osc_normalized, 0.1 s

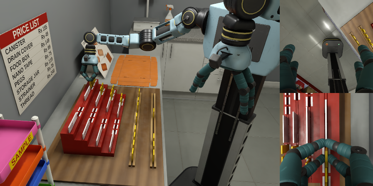R 401 -630 193, 30 25 -92, 64 -76 0, 0, tips 19 -7 127, 19 4 126, -19 7 130, -19 -8 130. L 539 133 492, 0 0 -100, 0 -100 0, 112, tips 19 66 131, 19 -66 131, -19 -66 131, -19 66 131. Base. Camera 1027 304 774, -64 -57 -51, -68 73 4

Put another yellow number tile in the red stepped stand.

[0.000, 0.000, -0.007, 0.000, 0.000, 0.000, 1.00, 0.000, -0.033, 0.027, 0.000, 0.047, 0.048, 0.000, 0.042, 0.049, 0.000, -0.042, 0.049, 0.000, 0.000, 0.000, 0.000, 0.000, 0.000, -1.00, 0.000, 0.000, 0.000, 0.000, 0.000, 0.000, 0.000, 0.000, 0.000, 0.000, 0.000, 0.000, 0.000, 0.000, 0.000]
